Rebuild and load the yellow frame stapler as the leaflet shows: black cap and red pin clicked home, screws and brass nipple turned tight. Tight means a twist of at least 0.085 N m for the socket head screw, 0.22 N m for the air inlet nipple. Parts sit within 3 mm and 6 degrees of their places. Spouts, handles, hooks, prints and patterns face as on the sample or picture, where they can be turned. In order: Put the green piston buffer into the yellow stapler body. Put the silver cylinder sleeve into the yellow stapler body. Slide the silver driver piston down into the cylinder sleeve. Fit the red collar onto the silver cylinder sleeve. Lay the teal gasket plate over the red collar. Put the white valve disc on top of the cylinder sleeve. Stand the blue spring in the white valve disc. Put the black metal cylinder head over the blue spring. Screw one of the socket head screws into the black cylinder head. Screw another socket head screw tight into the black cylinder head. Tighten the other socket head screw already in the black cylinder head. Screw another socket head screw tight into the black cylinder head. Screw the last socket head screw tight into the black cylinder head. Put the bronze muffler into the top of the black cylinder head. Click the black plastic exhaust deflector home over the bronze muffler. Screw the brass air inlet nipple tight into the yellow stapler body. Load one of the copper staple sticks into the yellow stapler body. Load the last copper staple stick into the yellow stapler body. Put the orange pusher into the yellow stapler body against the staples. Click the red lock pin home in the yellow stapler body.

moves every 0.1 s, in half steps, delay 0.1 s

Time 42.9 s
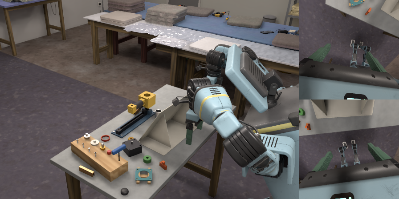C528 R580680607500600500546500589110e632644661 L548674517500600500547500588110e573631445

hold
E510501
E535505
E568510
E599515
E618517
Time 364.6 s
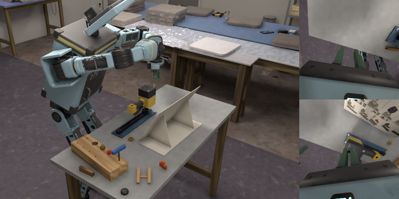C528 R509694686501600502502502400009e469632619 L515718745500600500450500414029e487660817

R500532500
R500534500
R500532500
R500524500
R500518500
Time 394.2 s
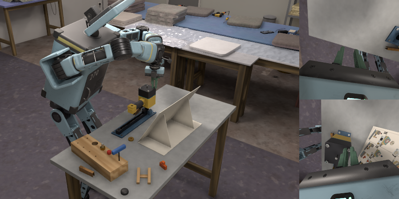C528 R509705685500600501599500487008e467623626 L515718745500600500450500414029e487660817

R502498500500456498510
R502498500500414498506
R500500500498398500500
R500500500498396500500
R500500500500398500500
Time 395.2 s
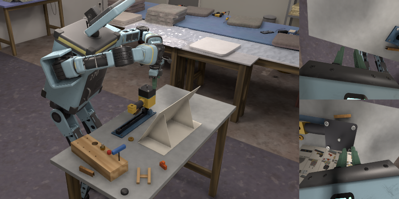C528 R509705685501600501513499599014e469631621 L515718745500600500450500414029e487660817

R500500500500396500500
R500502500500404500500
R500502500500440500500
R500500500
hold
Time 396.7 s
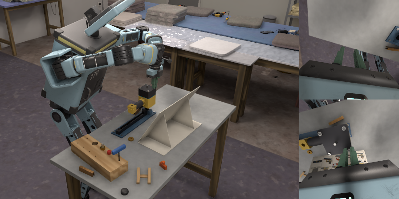C528 R509705686501600501556499583009e469630622 L515718745500600500450500414029e487660817

hold
R500498498500546500500
R500498498500586500500
R500498498500564500500
R500498498500524500500
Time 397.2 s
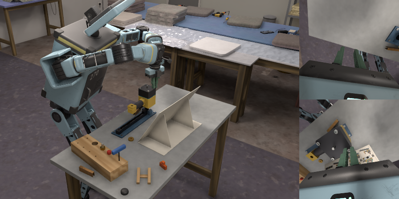C528 R509705686501600501583499556008e468628623 L515718745500600500450500414029e487660817

hold
hold
R500498498500548500500
R500498500500586500500e495478513
R500498500500564500500
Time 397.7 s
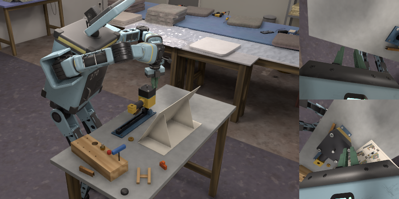C528 R509705685501600501595499532009e468626623 L515718745500600500450500414029e487660817

hold
hold
hold
R500498500500502500535
hold
R500498500500500500500
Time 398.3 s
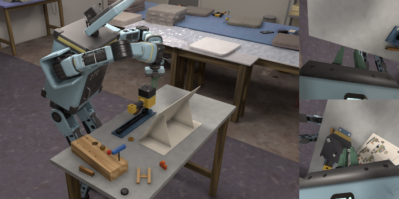C528 R509705685501600500599499514009e467624625 L515718745500600500450500414029e487660817

R500500500
hold
hold
R500498500
R500486500
R500474498
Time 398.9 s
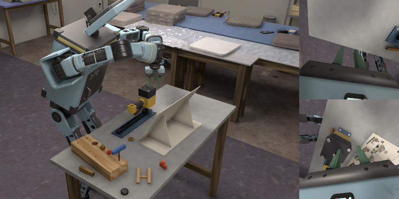C528 R509704685501600500599499514044e467624625 L515718745500600500450500414029e487660817

R496468493
R490472484500502500500
R481488463
R475506442500502500500
R466524424500504502500
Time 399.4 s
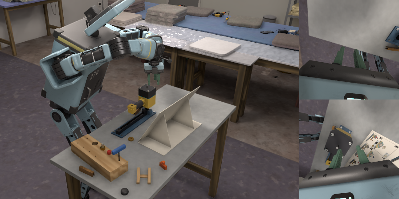C528 R507698681501600500599499513044e465620620 L515718745500600500450500414029e487660817

R462536414
R459542411500504500500e469494427
R458542413
R458540413498502500500
R459540411498502502500
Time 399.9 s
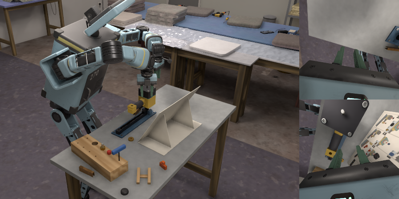C528 R497707659501600501600499509044e457618600 L515718745500600500450500414029e487660817

R459542411500504502500
R459542411500504500500
R459542411
R460542413498502500500e450542425
R461548421498504502500e447570420 Le500502500
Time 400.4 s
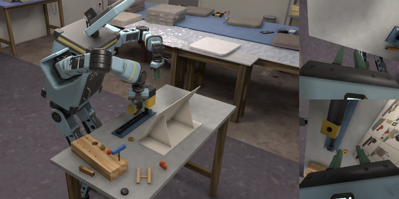C528 R486718634501600500600499507044e446622581 L515718745500600500450500414029e487660817

R465554428e446586424
R473564445e459584446
R482570459498502500500e476572468
R491568477e485566479
R496560491e496556491
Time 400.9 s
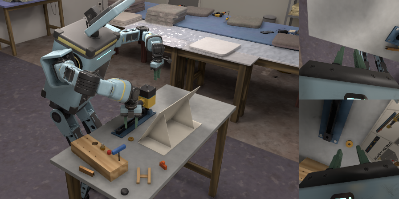C528 R478734617500600500600500505044e434643565 L515718745500600500450500414029e487660817

R499544496
R502526498
R500510500
hold
R500500502
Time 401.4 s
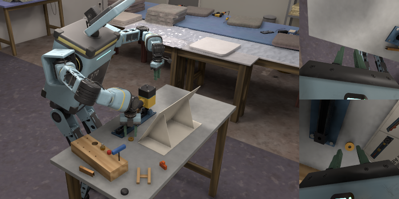C528 R477744616500600500600500504044e434651564 L515718745500600500450500414029e487660817

hold
hold
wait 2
R502514500
R506526499
R504530499
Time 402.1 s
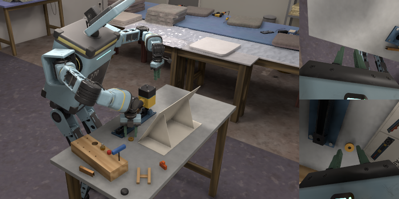C528 R477747616500600500600500504044e435652564 L515718745500600500450500414029e487660817

R502526500
R500516500
hold
hold
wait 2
R500500498500500500484
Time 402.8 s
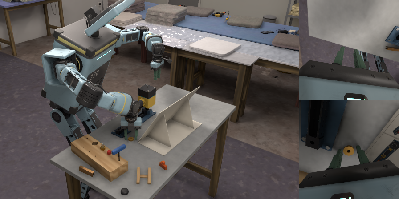C528 R478751616500600500600500504044e436655565 L515718745500600500450500414029e487660817

hold
R500500500
hold
R500494500
R500482500500500500496
R500460500500496500500
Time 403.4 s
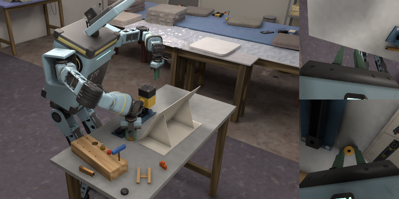C528 R478750616500600500600500504031e436655565 L515718745500600500450500414029e487660817

R500436500500490500500e488460494
R503416503500484500500e487448495
R504408509500480500500e487448497
R504412520500478500500e495454503
R509422533500478500500e509460512
